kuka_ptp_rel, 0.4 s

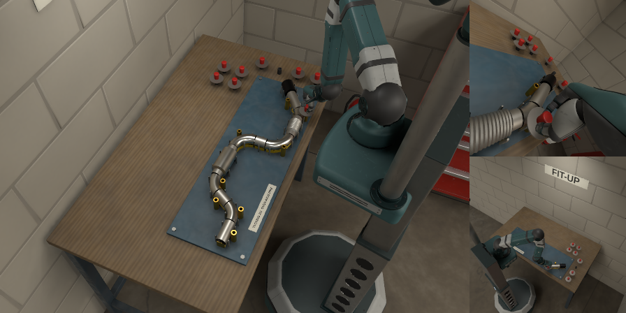R joints 44 61 130 -48 0, 359 -264 934, 0 0 -100, 72 -69 0, 7, tips 16 31 124, 16 61 125, 7 45 63. Torso joints 881. Base. Camera -69 853 2162, 34 -49 -80, -82 -57 0

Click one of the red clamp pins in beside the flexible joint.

PTP_REL {A1 -0.15, A2 1.13, A3 -0.79, A4 -0.33, A5 0.28}
GRIP(0.0)
